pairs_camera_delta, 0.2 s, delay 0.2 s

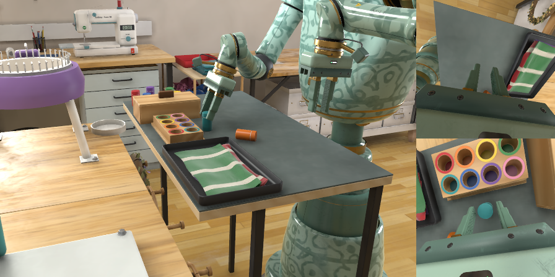R -2 -74 1254, -37 91 19, -35 -33 88, 44. L 257 -74 979, -9 94 32, -93 3 -36, 24. Base. Camera 427, 1 -94 -35

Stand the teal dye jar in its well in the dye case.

R: position x=-1 y=+4 z=+1 | L: position x=+0 y=+0 z=+0 | base forward=+0 left=+0 turn_left=+0.0
